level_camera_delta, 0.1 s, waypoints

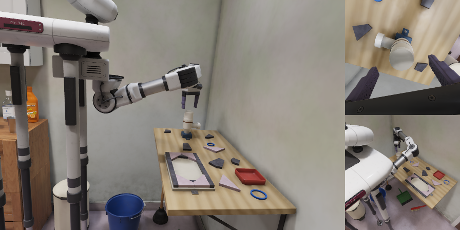R 130 264 1329, 0 100 -1, -77 -1 -64, 94. Base. Camera 463, 2 24 97, 100 -9 0

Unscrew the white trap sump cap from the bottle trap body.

R501512500500498500489 B500500500
